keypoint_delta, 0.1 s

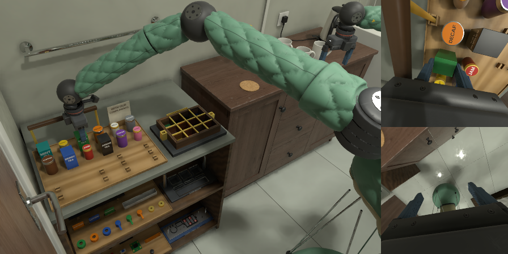R 626 591 1139, 0 100 0, 97 0 26, 110. L -410 789 875, -6 99 8, 53 10 -84, 49. Base. Camera 1609, 2 65 76, 100 -3 0

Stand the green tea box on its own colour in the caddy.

R500500500 L500498500497499504502500497
